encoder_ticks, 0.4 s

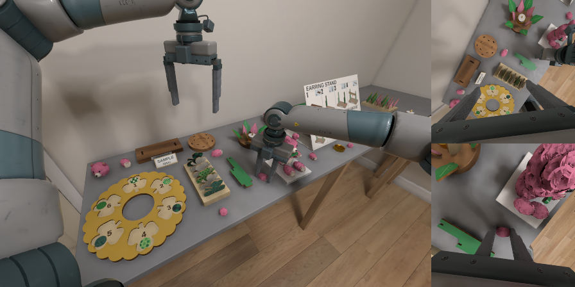R joints 97 10 -100 87 -82 82 -90, 608 38 14, 0 0 -100, -24 -97 0, 38. L joints 134 45 -111 99 -58 97 -130, 550 283 291, 0 0 -100, 0 -100 0, 128. Torso joints 577. Base. Camera 136 36 497, 74 32 -60, 39 -92 0
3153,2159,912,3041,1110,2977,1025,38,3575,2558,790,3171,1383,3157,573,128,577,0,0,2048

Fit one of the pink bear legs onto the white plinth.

3178,2160,930,3038,1134,3001,1021,29,3570,2548,769,3163,1380,3134,700,114,577,0,0,2048
